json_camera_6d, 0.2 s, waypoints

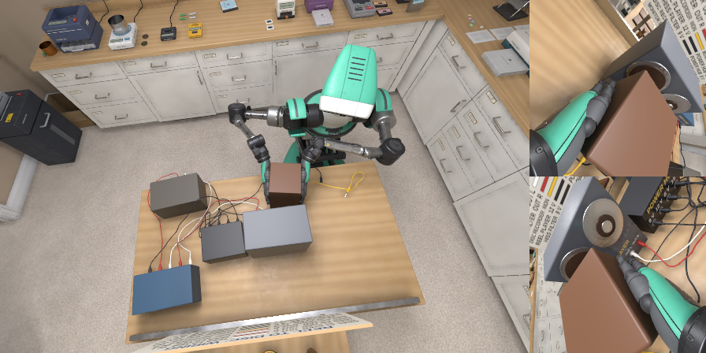R 83 39 1026, 88 48 0, -47 85 23, 30, tips 56 104 74, 27 144 96, 5 154 100, -18 146 97, -40 123 85. L 94 34 1027, -89 43 15, -46 -87 -18, 27, tips 50 -106 74, 27 -143 96, 4 -154 102, -18 -146 97, -40 -123 84. Base. Camera 1110, -5 -42 -90
{"right": {"position": [0.083, 0.039, 1.026], "rotation": [-0.108, 0.206, -0.973, -0.470, 0.852, 0.232], "gripper": 0.030, "thumb": [0.056, 0.104, 0.074], "index": [0.027, 0.144, 0.096], "middle": [0.005, 0.154, 0.100], "ring": [-0.018, 0.146, 0.097], "little": [-0.040, 0.123, 0.085]}, "left": {"position": [0.094, 0.034, 1.027], "rotation": [-0.057, 0.231, -0.971, -0.455, -0.872, -0.181], "gripper": 0.027, "thumb": [0.050, -0.106, 0.074], "index": [0.027, -0.143, 0.096], "middle": [0.004, -0.154, 0.102], "ring": [-0.018, -0.146, 0.097], "little": [-0.040, -0.123, 0.084]}, "base": [0.000, 0.000, 0.000]}

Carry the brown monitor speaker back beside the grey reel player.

{"right": {"position": [0.086, 0.035, 1.026], "rotation": [-0.075, 0.199, -0.977, -0.454, 0.866, 0.211], "gripper": 0.030, "thumb": [0.062, 0.100, 0.077], "index": [0.027, 0.140, 0.100], "middle": [0.003, 0.151, 0.105], "ring": [-0.016, 0.135, 0.108], "little": [-0.038, 0.115, 0.093]}, "left": {"position": [0.064, 0.026, 1.029], "rotation": [-0.079, 0.215, -0.973, -0.420, -0.893, -0.163], "gripper": 0.013, "thumb": [0.051, -0.105, 0.075], "index": [0.027, -0.139, 0.101], "middle": [0.008, -0.146, 0.110], "ring": [-0.014, -0.137, 0.106], "little": [-0.039, -0.122, 0.085]}, "base": [0.000, 0.000, 0.000]}
